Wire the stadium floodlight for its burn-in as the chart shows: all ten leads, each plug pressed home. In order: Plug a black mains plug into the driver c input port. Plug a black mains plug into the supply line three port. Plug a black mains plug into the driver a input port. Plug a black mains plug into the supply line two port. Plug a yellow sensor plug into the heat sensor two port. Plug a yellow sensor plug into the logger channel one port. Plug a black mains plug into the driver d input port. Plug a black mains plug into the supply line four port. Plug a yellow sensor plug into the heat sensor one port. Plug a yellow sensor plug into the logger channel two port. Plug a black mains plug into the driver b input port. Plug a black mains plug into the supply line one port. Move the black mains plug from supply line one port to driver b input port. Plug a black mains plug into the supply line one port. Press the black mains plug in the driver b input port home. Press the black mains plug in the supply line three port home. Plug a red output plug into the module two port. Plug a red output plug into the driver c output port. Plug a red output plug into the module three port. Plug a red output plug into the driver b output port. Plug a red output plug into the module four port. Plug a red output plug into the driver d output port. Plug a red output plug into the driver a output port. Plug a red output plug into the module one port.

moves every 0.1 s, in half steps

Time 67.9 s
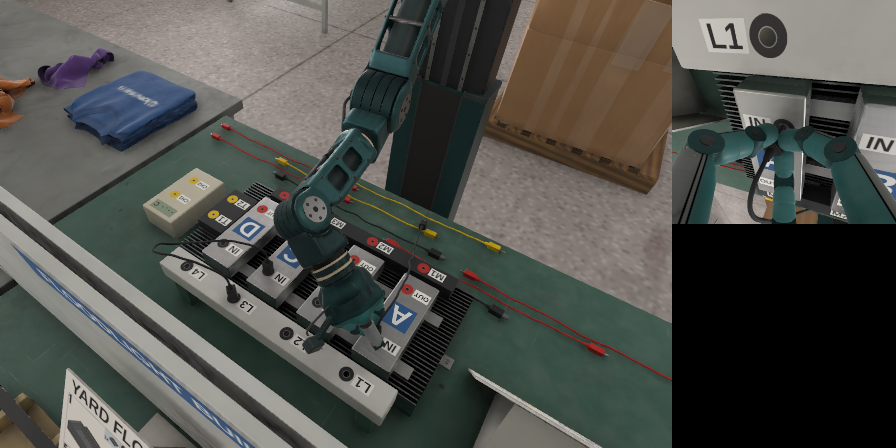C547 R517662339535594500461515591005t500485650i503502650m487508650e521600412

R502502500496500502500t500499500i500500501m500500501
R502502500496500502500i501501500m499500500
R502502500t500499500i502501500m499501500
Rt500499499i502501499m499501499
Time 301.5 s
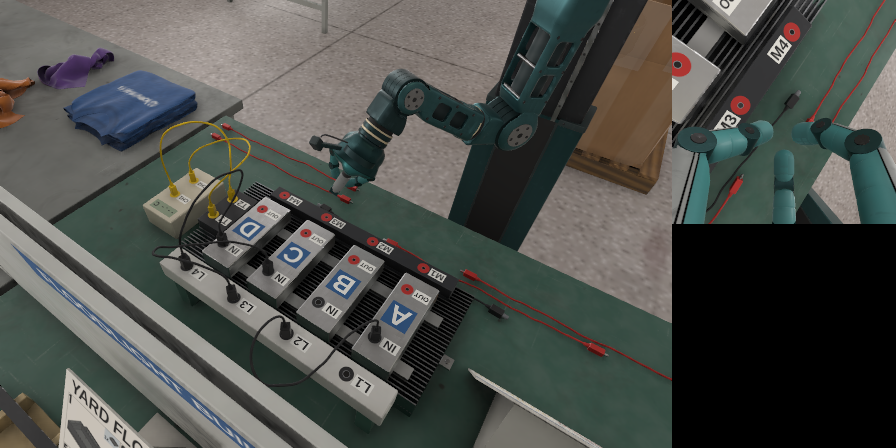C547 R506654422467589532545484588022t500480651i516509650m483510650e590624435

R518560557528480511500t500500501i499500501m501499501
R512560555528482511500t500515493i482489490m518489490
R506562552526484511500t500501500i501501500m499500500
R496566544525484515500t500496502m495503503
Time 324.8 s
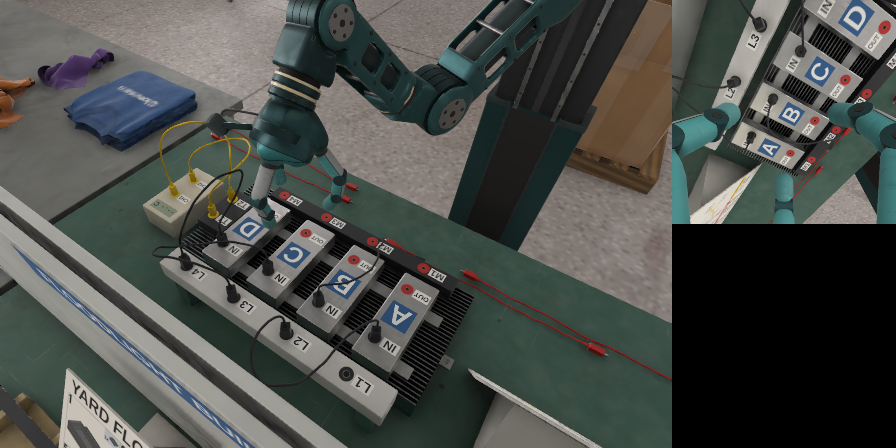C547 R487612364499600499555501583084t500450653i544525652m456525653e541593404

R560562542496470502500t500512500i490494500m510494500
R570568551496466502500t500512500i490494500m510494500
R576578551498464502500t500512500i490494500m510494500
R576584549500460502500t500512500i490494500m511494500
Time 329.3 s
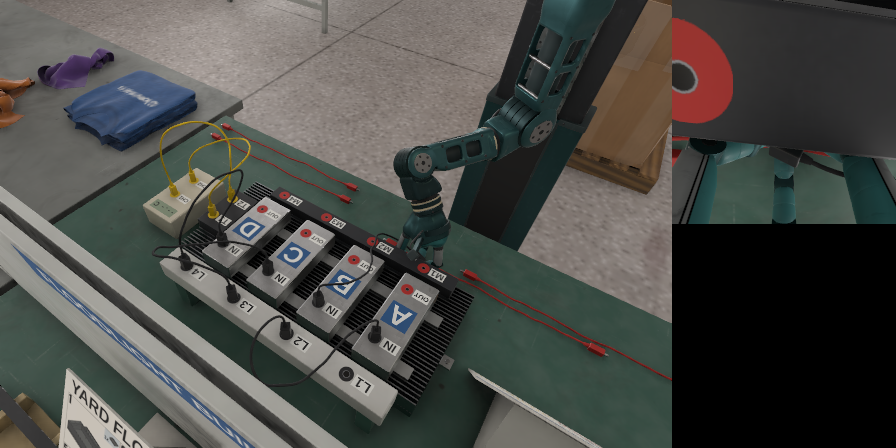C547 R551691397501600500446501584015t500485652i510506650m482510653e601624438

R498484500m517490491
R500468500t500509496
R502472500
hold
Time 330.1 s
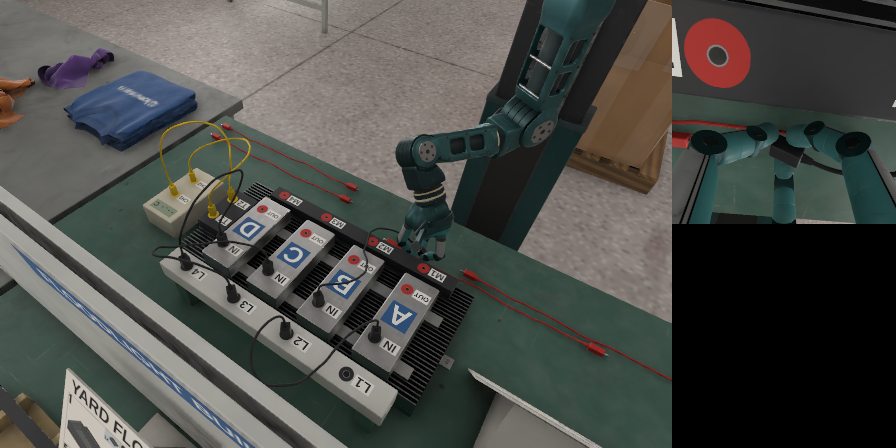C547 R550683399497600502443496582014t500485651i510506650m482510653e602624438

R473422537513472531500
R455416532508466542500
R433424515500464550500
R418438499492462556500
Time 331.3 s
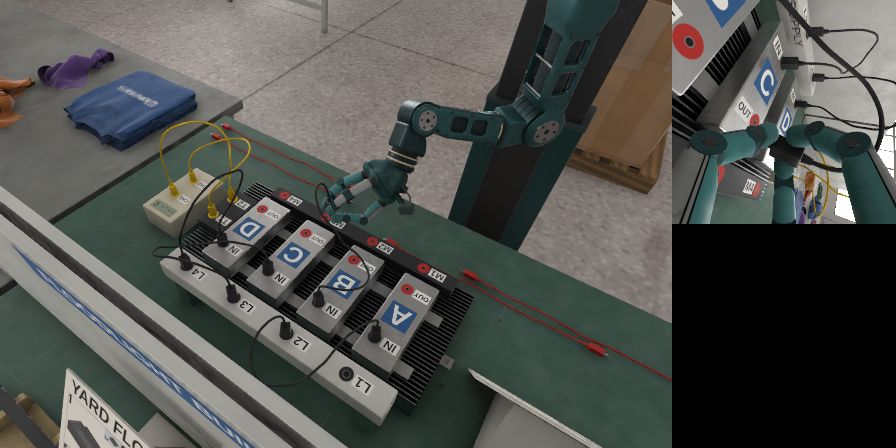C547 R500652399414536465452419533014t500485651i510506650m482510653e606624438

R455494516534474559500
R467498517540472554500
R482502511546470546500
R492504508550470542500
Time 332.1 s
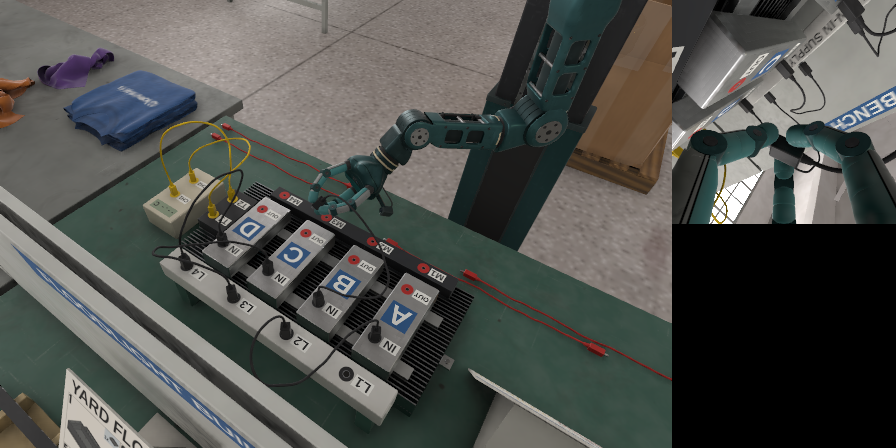C547 R496652401424519438509409460014t500485651i510506650m482510653e607624438

R518508503559462514500
R522510507558462512500
R524512513558460508500
R527514519560460504500
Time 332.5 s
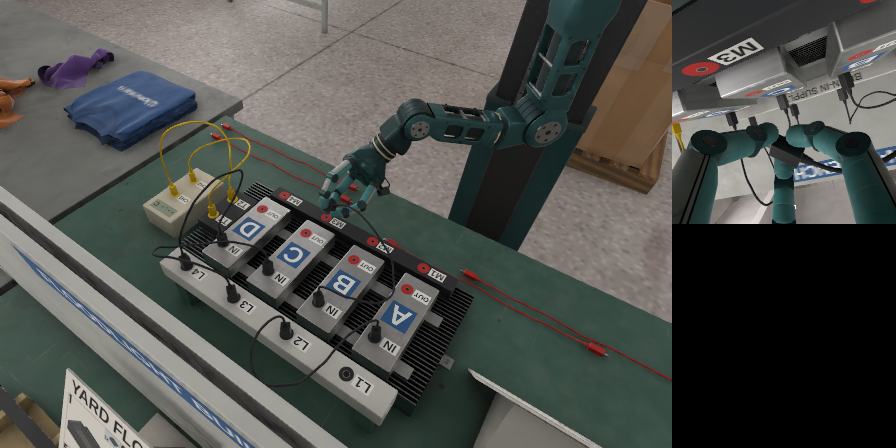C547 R501655403440542432532434432014t500485651i510506650m482510653e607624438

R527516525560460502500
R531518529560460500500
R533522535560458496500
R532524539558458492500
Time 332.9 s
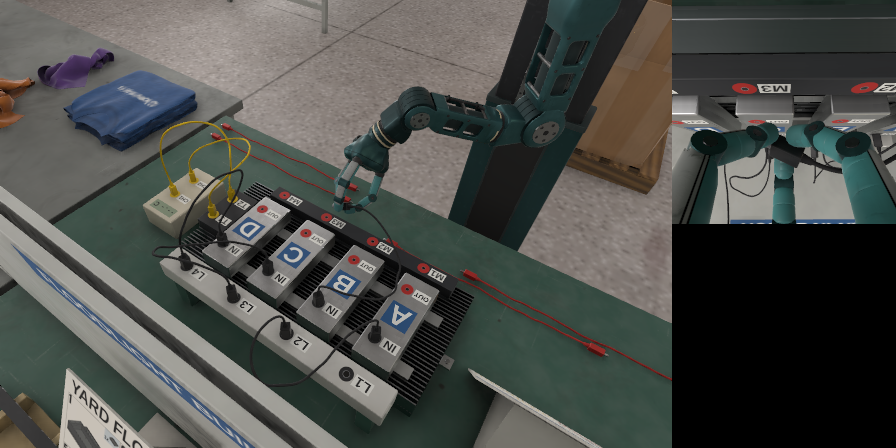C547 R508660410460570441554466423014t500485651i510506650m482510653e606624438

R534528545558458490500
R534530545557458488500
R534538545557458484500
R534546543555456482500
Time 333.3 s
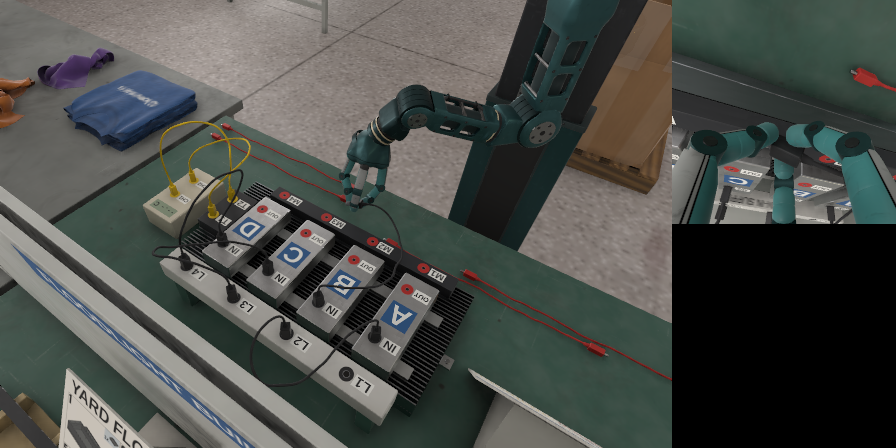C547 R516668420482592466574490434014t500485651i510506650m482510653e604624438

R533560535553458480500
R531572523549460480500
R528578511541468484500
R524574501528476489500
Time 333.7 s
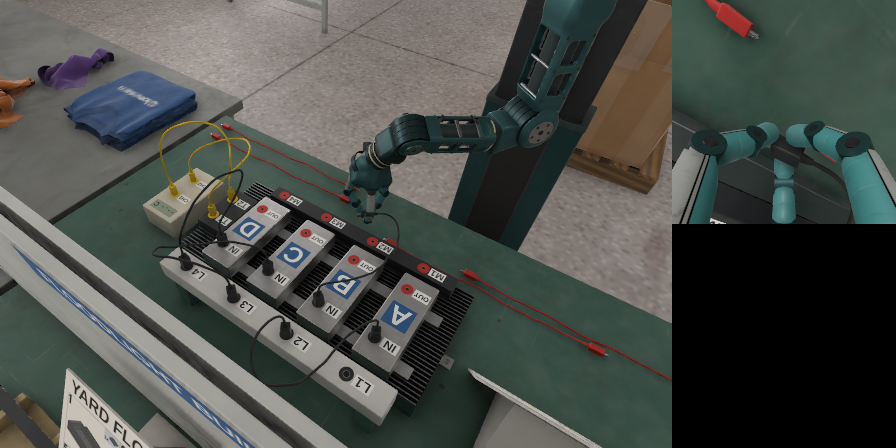C547 R522681425498600492588498452014t500485651i510506650m482510653e602624438

R516562497516486495500
R508548498508492498500t500507497i494496497m513492494
R502526500t500502499i498499499m505497498
Rt500499500i501500500m499500500
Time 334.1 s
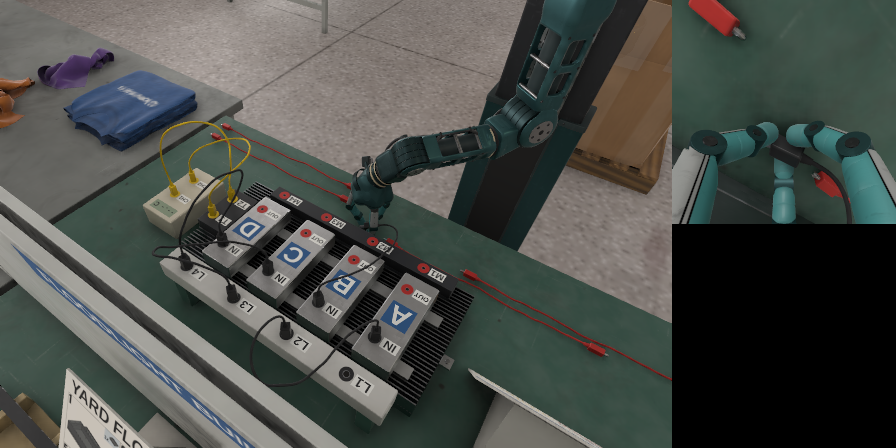C547 R524691425501600501591499458015t500485652i510506650m482510653e602624438

Rt500499500i501501500
Rt500498500i502501500m499501500
Rt500498500i502501500m498501500
Rt500494500i507504501m496503500
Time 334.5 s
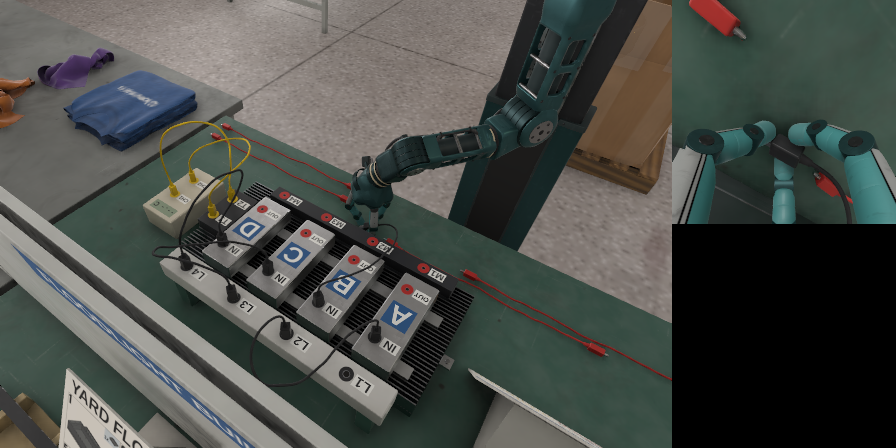C547 R524691425501600500591499458020t500482652i512507650m480512654e602624438

Rt500490500i510506501m494504499
Ri509505502
Rt500496501m497502499
R500498500m501500499
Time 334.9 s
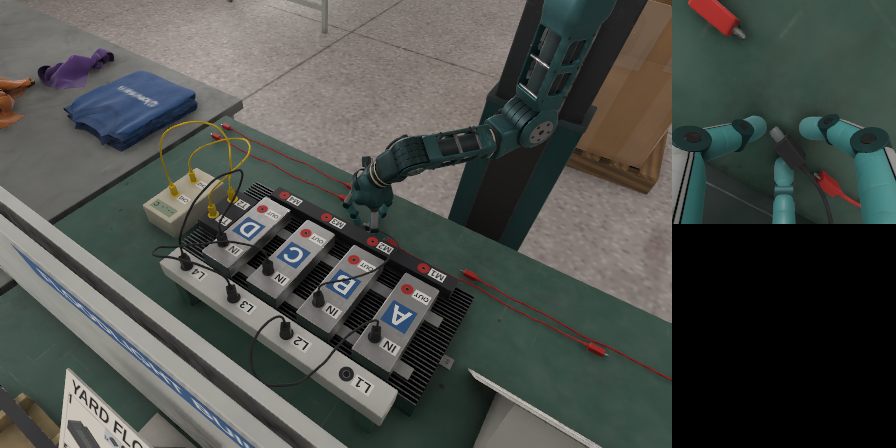C547 R524691425501600500591499458037t500473652i521512652m475515653e602624438

R500484500m502499500
R500468500i501501500
R500464500
R500470500
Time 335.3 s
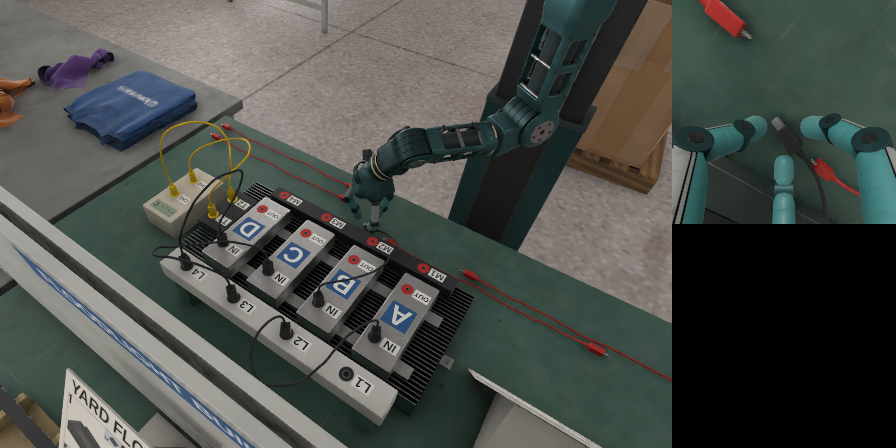C547 R524685425501600500591499458036t500474653i523513652m476514653e602624438

R500482500
hold
hold
hold
R496474500484508505500t500504500i496498500m504497500
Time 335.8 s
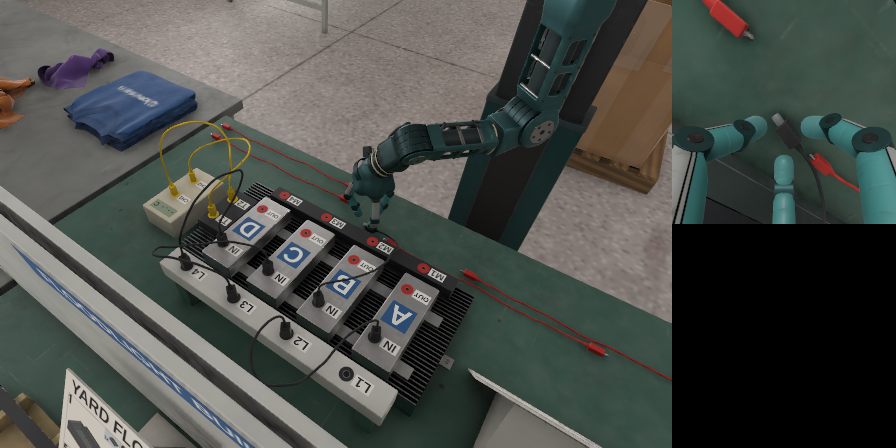C547 R524684425501600500591499458036t500474653i523513652m477514653e602624438

R494448498468518509500t500504499i496498499m505497499
R497432486454532510500t500503500i499499500m502499500
R497430472450542508500t500502499i499499499m502499499
R496436460450550504500t500506498i494497498m506496497
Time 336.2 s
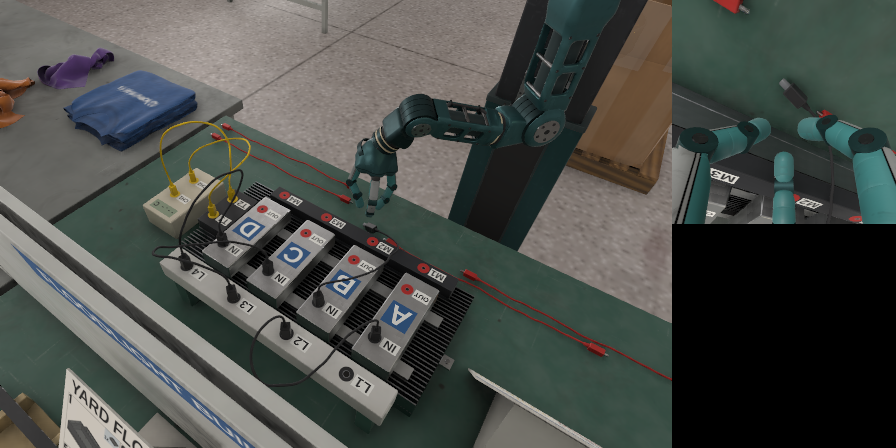C547 R523671422492596472581490442029t500478652i520512652m480511652e606624438

R494446452452554500500t500501500i499500500m501499500
R492458450454558496500t500504498i496497498m505497498
R490466454458560494500t500497501i502501502m497501502
R488474459462562495500
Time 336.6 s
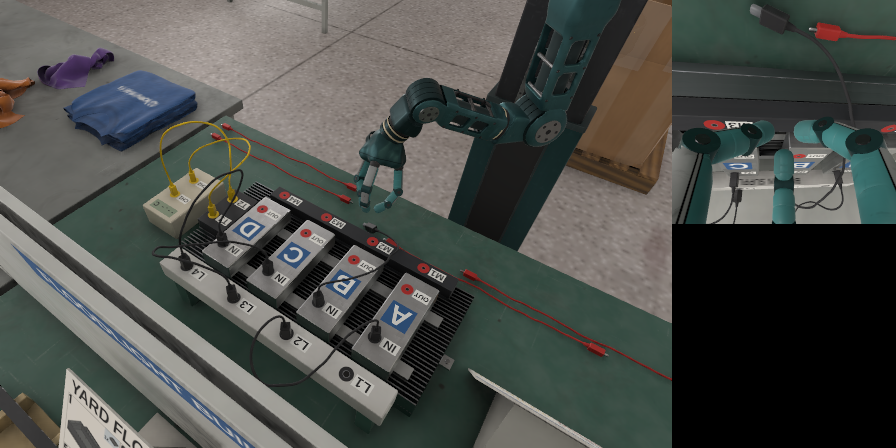C547 R521661411476583449551466421021t500481651i517510651m484509651e607624438

R485478465464564495500
R481484473466566495500
R479488481468568497500
R480492487468568501500
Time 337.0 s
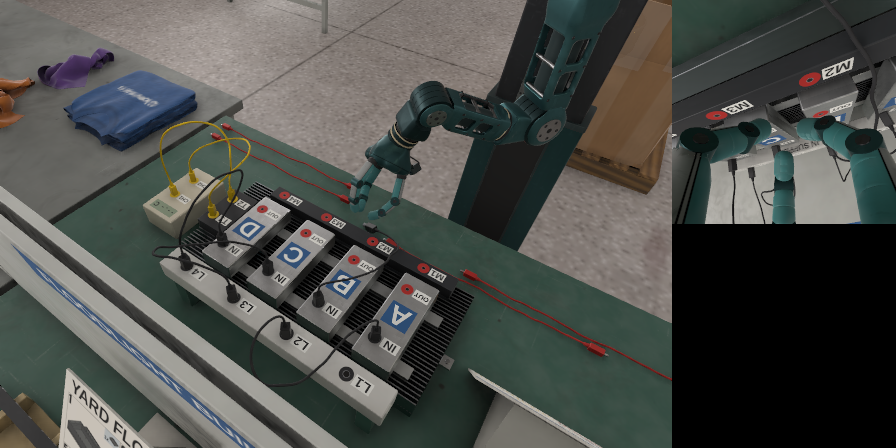C547 R517657405454571447510445417027t500478652i519511653m481511652e606624439

R482492495468568503500
R484494503468568503500
R488496510468566503500
R491498514466566505500
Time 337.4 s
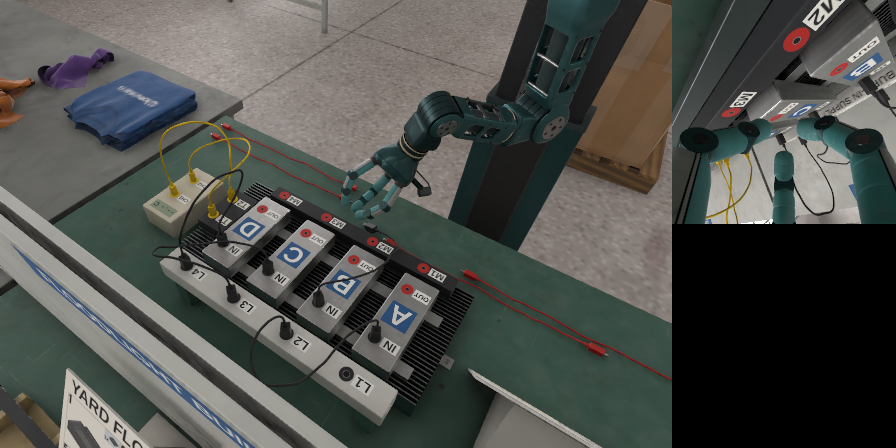C547 R513656406430559461475428435027t500478652i519511653m481511653e609624441

R495498518462564504500
R499502522460562500500
R503506524460562496500
R505510526460564492500
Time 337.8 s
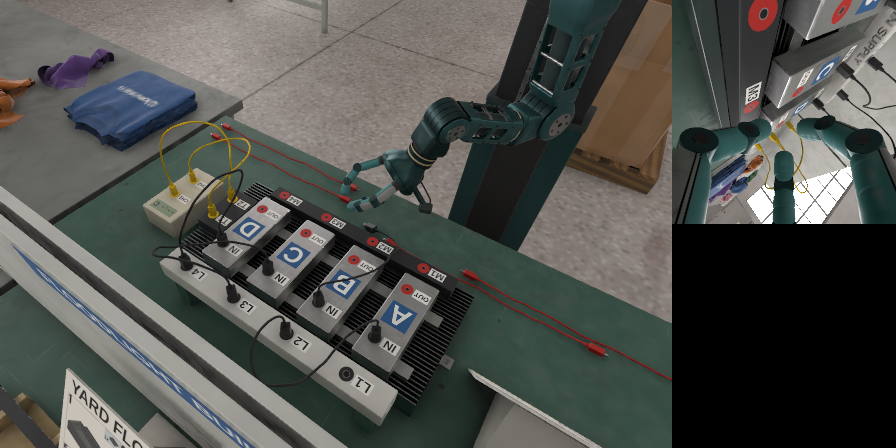C547 R512656410416551482454415474027t500478652i519511653m481511653e612623443

R509516526460562488500
R513522527463564487500
R517524527467564483500
R519528523469564481500
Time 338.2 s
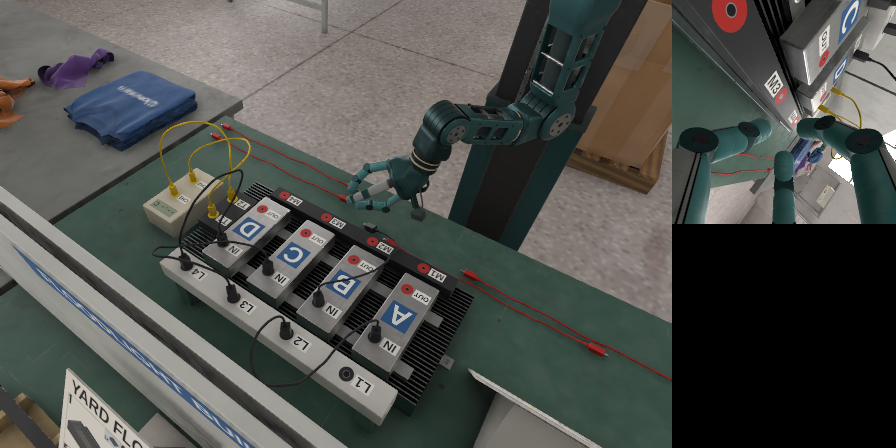C547 R515660417419558507444419521027t500478652i519511653m481511653e612623443

R521530521473566481500
R525532517475568481500
R529534515477568483500
R530536511478570489500
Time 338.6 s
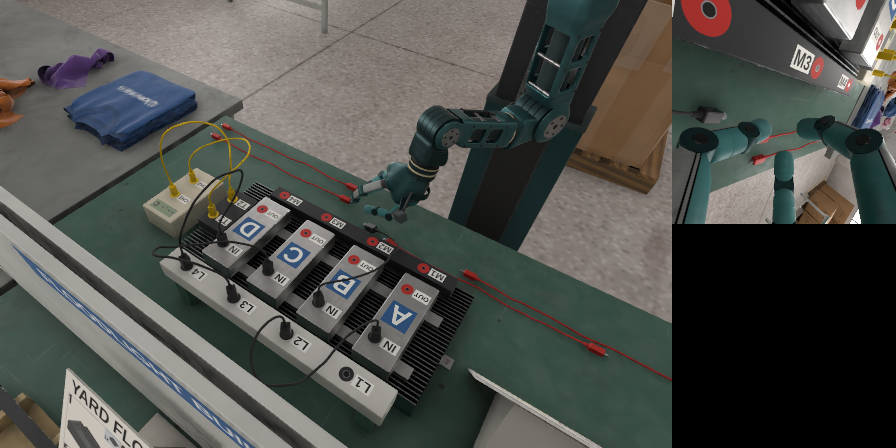C547 R520667421436571530455434560027t500478652i519511653m481511653e609624441

R530536505478570493500
R526536497476568501500
R522538491474564507500
R517536487473554513500
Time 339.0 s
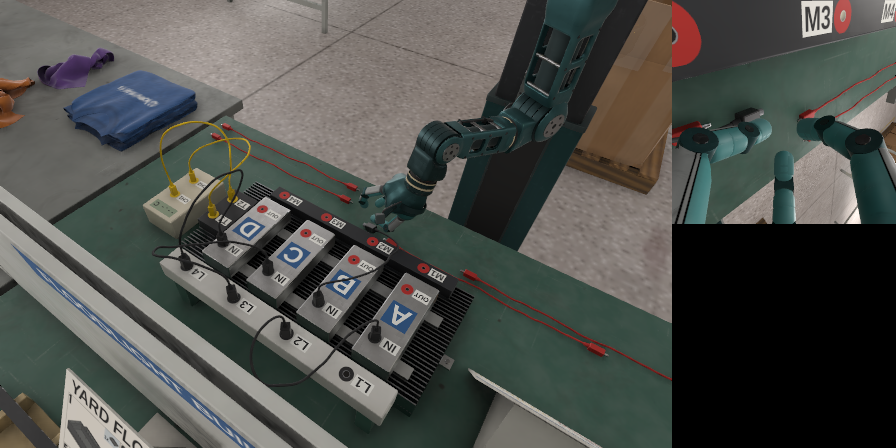C547 R526675421455578544490447584027t500478652i519511653m481511653e608624442

R509534486475542517500
R502532492481528513500
R500528498488516510500
R498518500
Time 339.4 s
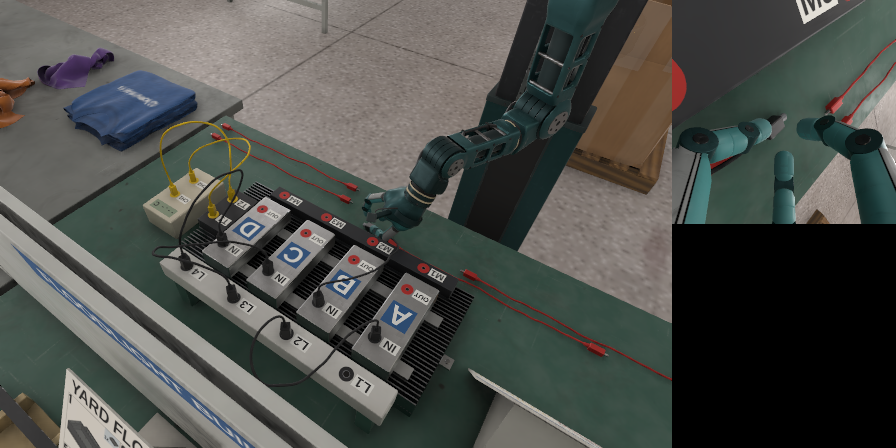C547 R527682420459580543515459590027t500478652i519511653m481511653e610623444

hold
hold
hold
R500510502508496502500
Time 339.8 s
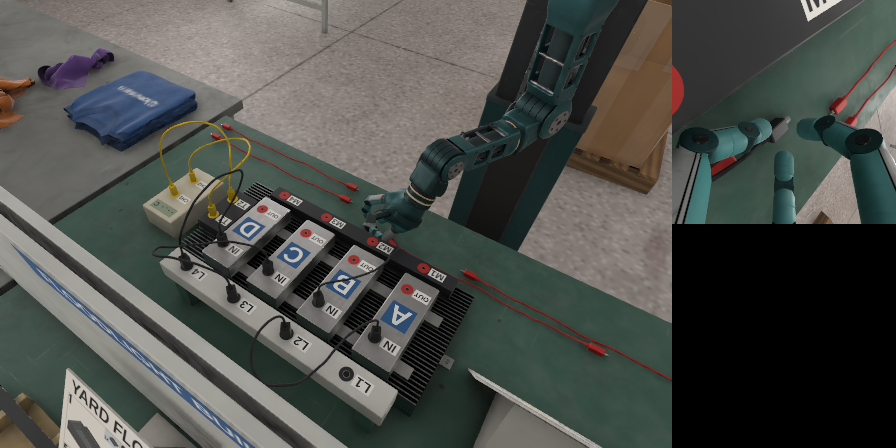C547 R527683420458580543515459590027t500478652i519511653m481511653e611623444

R498522504516492503500
R498530504522488503500
R496528504522488503500
R498526506520490503500
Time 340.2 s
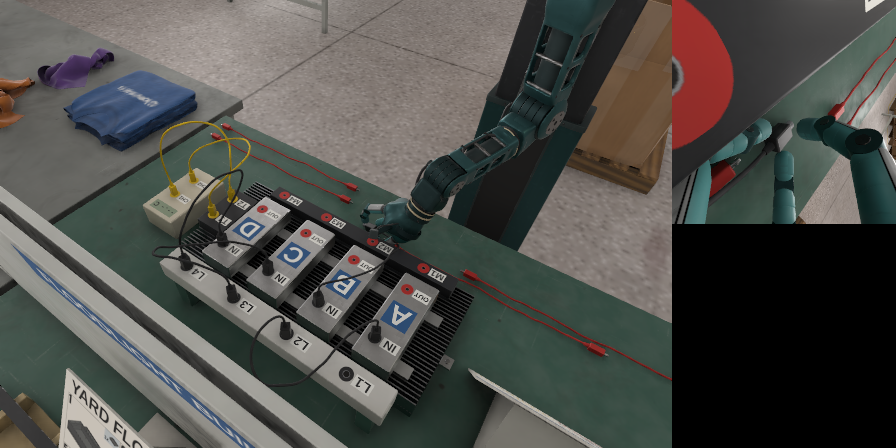C547 R526688421452572551509447584027t500478652i519511653m481511653e608624444

R498520504514492503500
R500514502508496502500
hold
Rt500500502i495497500m504497500
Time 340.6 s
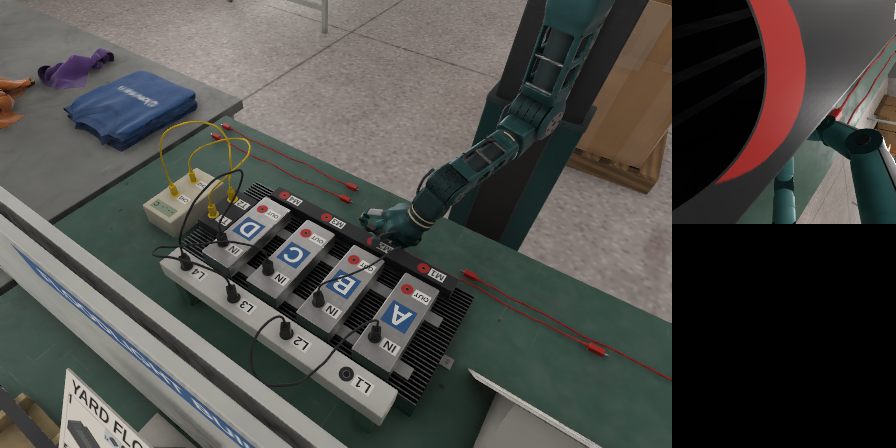C547 R526690420449568553508443582024t500483650i519511653m481511653e607624443

hold
Rt500500503i495497500m505497500
Rt500495502i495497500m500500499
Ri495497500
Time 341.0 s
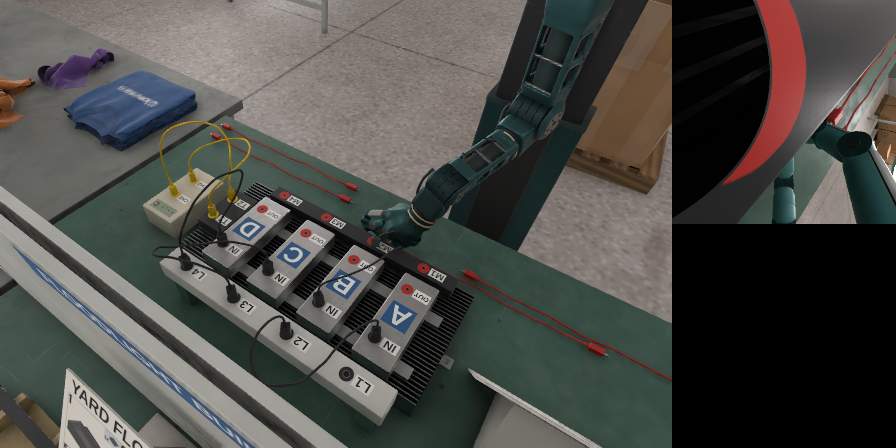C547 R526690420449568553508443582017t500485651i513507653m482510653e607624443

Ri495497499
Ri495497500
Ri495497500
Rt500497502i498499499
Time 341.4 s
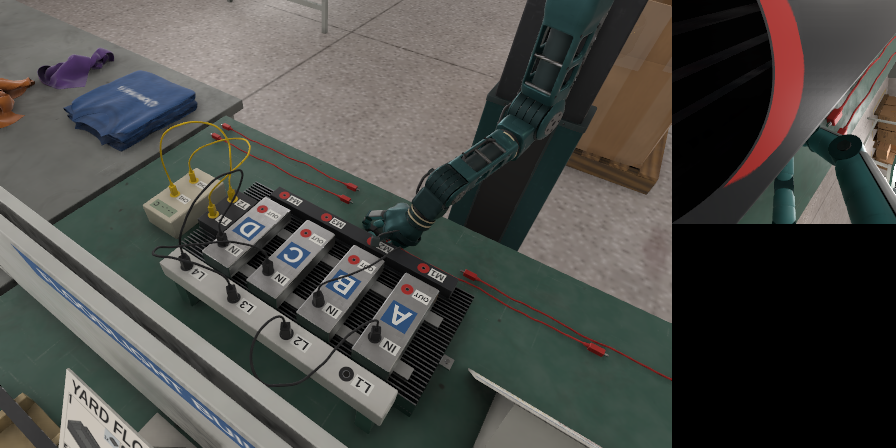C547 R526690421449568553508443582015t500484651i509505654m482511653e607624443

Rt500500501i495497496m506497497
Rt500503500i493496495m508495497
Rt500503499i492496495m509495496
R504500504i491495495m509495496
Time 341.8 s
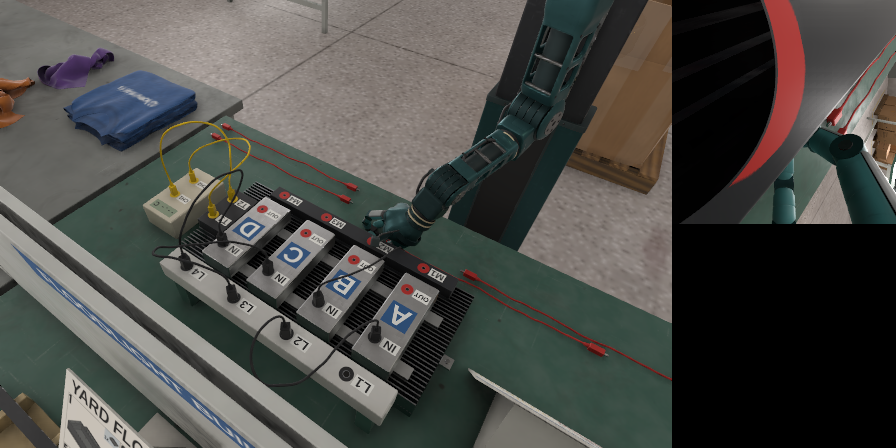C547 R526690421449568553508443581013t500485651i508505652m483510652e607624443

R506494502t500504498i490494494m510494495
R506484496t500505498i490494494m510494495
R506474488t500506497i493496496m509495496
R505466484t500504498i501501501m505497498
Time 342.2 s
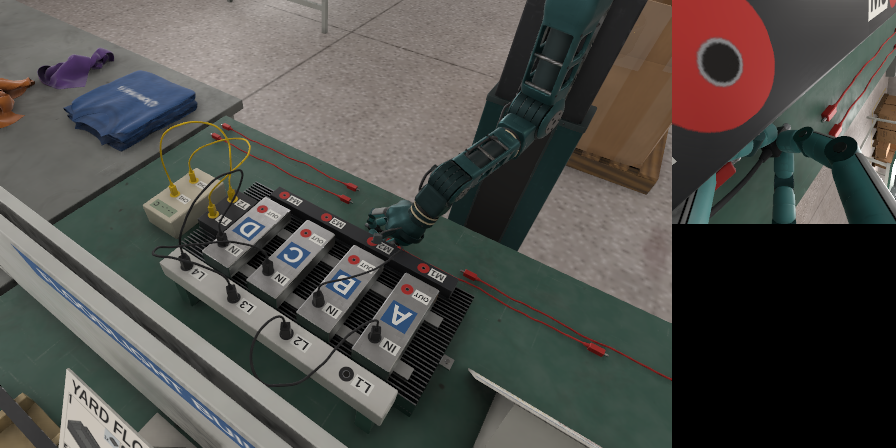C547 R527686419450568553508443581006t500484651i502501648m486508651e608624444

R507466484i504502503m504496498
R504474488m504496498
Ri502500501m504496498
Rt500503499i498499498m502497499
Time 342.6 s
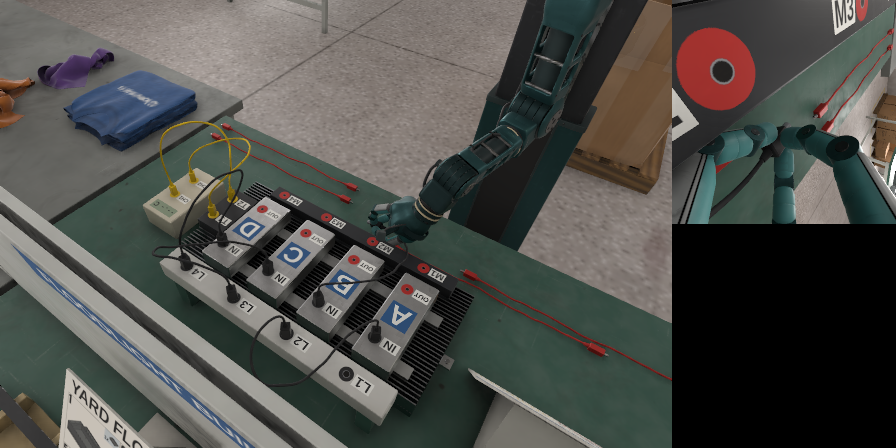C547 R528682418450568553508443581009t500484651i505503651m485509651e607624445

R500500500t500502499i499499499m501497499
Rm501497499
Rt500505498i496498498m505494497
Rt500508496i493496495m509492494
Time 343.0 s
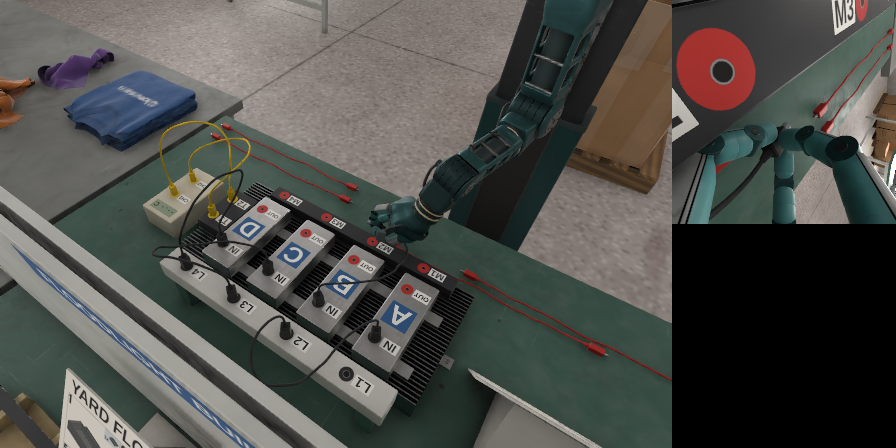C547 R528682417450568553508442581008t500484651i503502649m485509652e607624445

Ri493496495m510492494
Rt500510495i492495495m512490493
Rt500512494i490494493m514489491
Rt500513493i490494492m515488490
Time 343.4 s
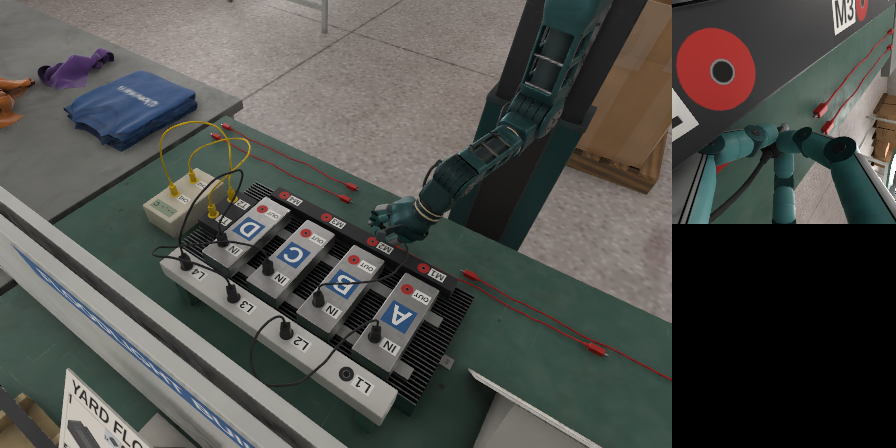C547 R528682418450568553508442581005t500485651i501501648m486508651e607624445

Rm515488490
Ri490494493m515488491
Ri491494494m515488491
R500490504502500500500i491494494m515488491
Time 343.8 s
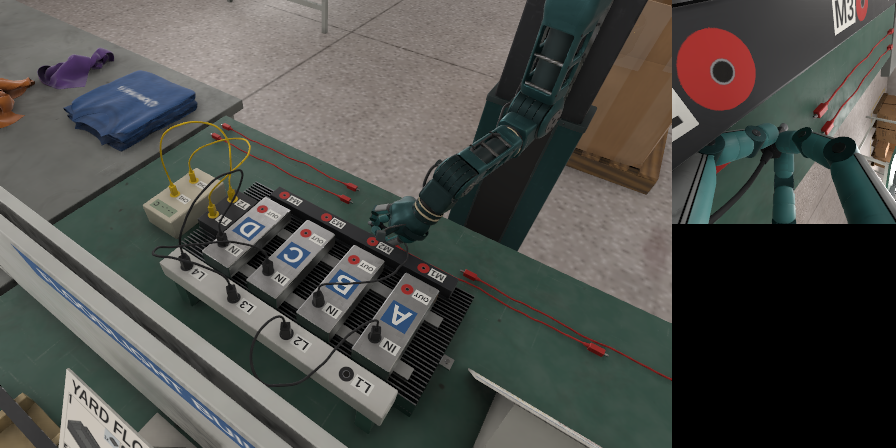C547 R528682418450568553508442581005t500485650i501500648m486508651e607624445

R499462514508498498500i491494493m515487490
R497430520514496495500i491494493m515487490
R487404518518492493500t500514493i491493493m515487490
R472390505520484495500t500516491i488492490m518485487
